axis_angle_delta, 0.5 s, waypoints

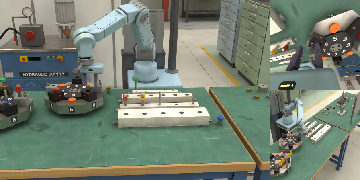R 574 -303 156, 1 -1 -100, -12 -99 1, 35. Base. Camera 1800 -152 655, -91 5 -40, 5 100 0

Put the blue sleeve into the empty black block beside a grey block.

position: 4.3 18.7 -2.4; rotation: 0.01 0.04 1.00 9.1
base: 0.0 0.0 0.0
